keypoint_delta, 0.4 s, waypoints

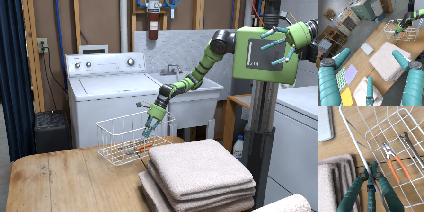R -54 617 1346, -44 82 -35, -60 2 80, 9. L 372 170 1084, -89 45 5, 11 11 99, 102. Camera 789, 1 33 94, 100 -2 0

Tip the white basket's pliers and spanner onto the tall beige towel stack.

R499437501509498493516501480 L502500500500500500500499500
